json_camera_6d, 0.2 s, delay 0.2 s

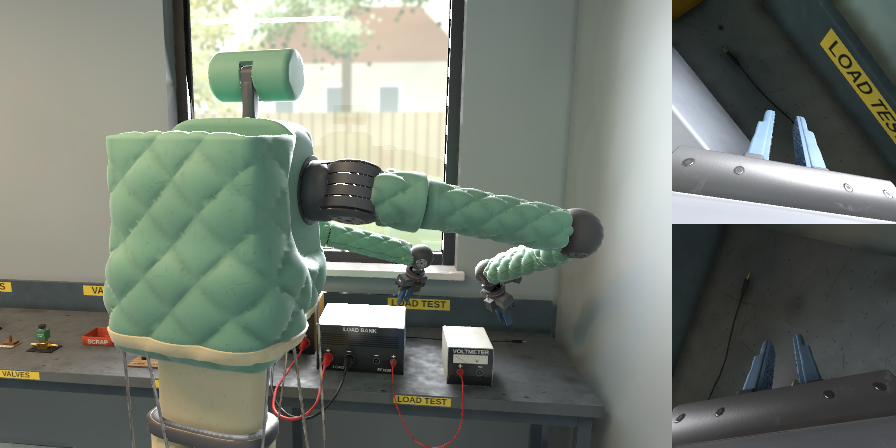R 581 328 1802, 39 81 43, 44 25 -86, 24. L 254 286 1981, -23 81 53, 85 -9 52, 24. Base. Camera 762, 0 -99 -16
{"right": {"position": [0.581, 0.328, 1.802], "rotation": [0.810, -0.527, 0.259, 0.437, 0.247, -0.865], "gripper": 0.024}, "left": {"position": [0.254, 0.286, 1.981], "rotation": [-0.469, -0.574, 0.671, 0.851, -0.092, 0.516], "gripper": 0.024}, "base": [0.000, 0.000, 0.000]}

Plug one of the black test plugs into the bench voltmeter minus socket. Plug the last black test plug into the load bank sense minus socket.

{"right": {"position": [0.621, 0.341, 1.883], "rotation": [0.872, -0.488, 0.043, 0.205, 0.285, -0.936], "gripper": 0.024}, "left": {"position": [0.192, 0.301, 2.016], "rotation": [-0.725, -0.535, 0.433, 0.577, -0.128, 0.807], "gripper": 0.024}, "base": [0.000, 0.000, 0.000]}
